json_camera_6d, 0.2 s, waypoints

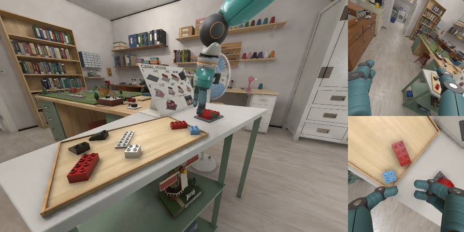R 89 -23 428, -6 85 53, 13 -52 85, 29, tips 0 -24 130, 12 23 131, -12 22 131. L -332 -52 -389, -66 14 73, 54 -59 60, 126, tips 0 75 145, 12 -74 147, -12 -74 147. Base. Head -45 19. Camera 204, 0 -95 -32
{"right": {"position": [0.089, -0.023, 0.428], "rotation": [-0.990, -0.117, 0.075, 0.125, -0.519, 0.846], "gripper": 0.029, "thumb": [0.000, -0.024, 0.130], "index": [0.012, 0.023, 0.131], "middle": [-0.012, 0.022, 0.131]}, "left": {"position": [-0.332, -0.052, -0.389], "rotation": [-0.518, -0.793, -0.321, 0.539, -0.594, 0.598], "gripper": 0.126, "thumb": [0.000, 0.075, 0.145], "index": [0.012, -0.074, 0.147], "middle": [-0.012, -0.074, 0.147]}, "base": [0.000, 0.000, 0.000], "head": [-0.786, 0.331]}

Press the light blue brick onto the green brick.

{"right": {"position": [0.079, -0.007, 0.413], "rotation": [-1.000, -0.028, 0.004, 0.015, -0.385, 0.923], "gripper": 0.028, "thumb": [0.000, -0.024, 0.130], "index": [0.012, 0.023, 0.131], "middle": [-0.012, 0.023, 0.131]}, "left": {"position": [-0.332, -0.052, -0.390], "rotation": [-0.522, -0.791, -0.318, 0.537, -0.595, 0.599], "gripper": 0.126, "thumb": [0.000, 0.075, 0.145], "index": [0.012, -0.074, 0.147], "middle": [-0.012, -0.074, 0.147]}, "base": [0.000, 0.000, 0.000], "head": [-0.775, 0.327]}
